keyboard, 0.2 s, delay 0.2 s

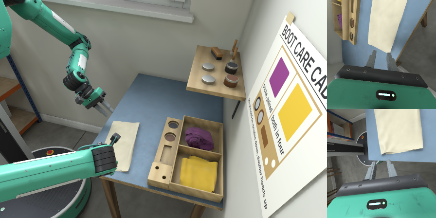R -206 656 398, -32 85 42, 92 39 -8, 32. L -224 654 691, 65 75 -13, -75 66 3, 32. Base. Camera 731, 5 66 75, 100 -7 0

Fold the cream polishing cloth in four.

R> d10 r3 w8 k4 e5 z10 L> d3 r2 s5 k3 q4 j3 z10
